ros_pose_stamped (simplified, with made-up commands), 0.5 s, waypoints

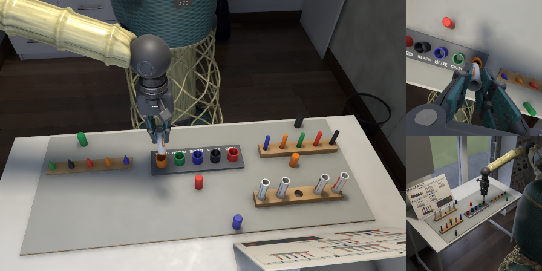R 619 -188 158, 0 1 -100, -20 -98 -1, 17. Camera 1170 -268 781, -61 22 -76, 32 95 2
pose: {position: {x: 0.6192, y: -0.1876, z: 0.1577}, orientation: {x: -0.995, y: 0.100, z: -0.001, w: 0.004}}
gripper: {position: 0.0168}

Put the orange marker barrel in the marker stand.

pose: {position: {x: 0.6176, y: -0.1912, z: 0.1491}, orientation: {x: -0.995, y: 0.100, z: 0.001, w: 0.001}}
gripper: {position: 0.0091}
